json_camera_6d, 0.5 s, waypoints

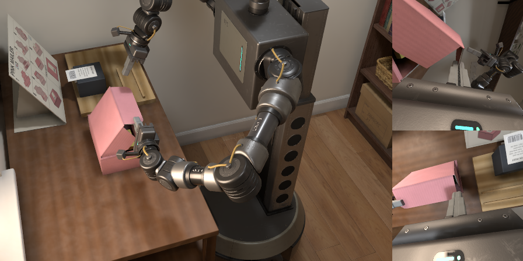R -246 -207 1769, -41 75 51, -33 -65 69, 0. L -197 -30 1669, -34 -65 68, 23 -76 -61, 2. Base. Camera 2096, 2 -73 -69
{"right": {"position": [-0.246, -0.207, 1.769], "rotation": [-0.850, -0.112, -0.516, -0.331, -0.649, 0.686], "gripper": 0.000}, "left": {"position": [-0.197, -0.030, 1.669], "rotation": [-0.915, 0.051, -0.401, 0.226, -0.758, -0.612], "gripper": 0.002}, "base": [0.000, 0.000, 0.000]}

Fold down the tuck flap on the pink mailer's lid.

{"right": {"position": [-0.191, -0.107, 1.704], "rotation": [-0.849, -0.111, -0.516, -0.331, -0.651, 0.684], "gripper": 0.000}, "left": {"position": [-0.194, -0.019, 1.680], "rotation": [-0.837, -0.122, -0.533, 0.431, -0.747, -0.505], "gripper": 0.000}, "base": [0.000, 0.000, 0.000]}
